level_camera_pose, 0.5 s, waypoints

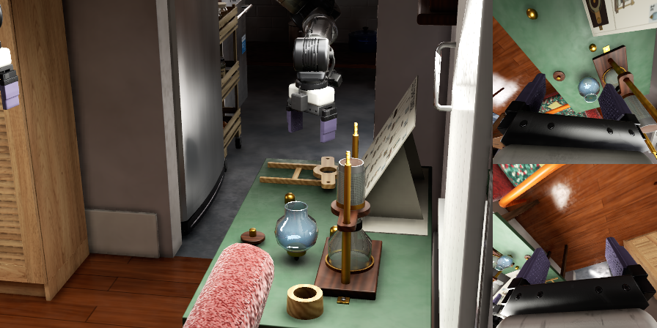R -531 466 1598, 0 100 0, -90 0 45, 94. L 129 600 1738, 0 100 0, 67 0 -75, 89. Base. Camera 845, -1 36 93, 100 3 0
R367616650500600500410500545094 L532650684500600500567500425089 B500500500

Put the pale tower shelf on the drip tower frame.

L542672728500600501575500434089
